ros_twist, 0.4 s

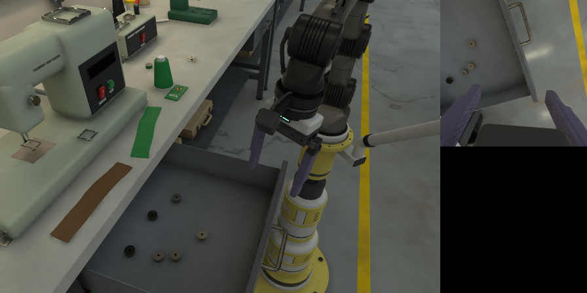R 396 265 371, 9 -2 -100, -34 94 -5, 80. Camera 658 571 771, -34 -67 -65, -90 43 2

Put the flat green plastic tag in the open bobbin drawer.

twist: {linear: {x: 0.000, y: -0.115, z: -0.015}, angular: {x: -0.11, y: -0.09, z: -0.49}}
gripper: {position: 0.080}
